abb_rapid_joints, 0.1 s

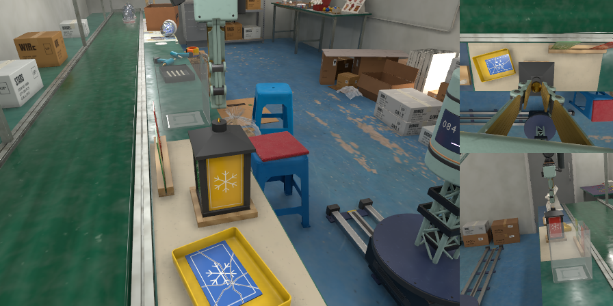R joints -4 44 79 0 57 -168, 930 60 312, 0 0 -100, -13 -99 0, 28. Torso joints 160. Base. Camera 1063 739 551, -20 -85 -49, -97 24 -2
MoveAbsJ [-3.9,44.1,79.1,-0.1,56.8,-168.4], vmax, fine, tool0;
g_MoveTo 28.4;
Set_torso [159.8];
Set_base [0.0,0.0,0.0];

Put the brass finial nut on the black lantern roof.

MoveAbsJ [-3.8,44.9,80.3,-0.1,54.6,-168.4], vmax, fine, tool0;
g_MoveTo 0.1;
Set_base [0.0,0.2,0.0];
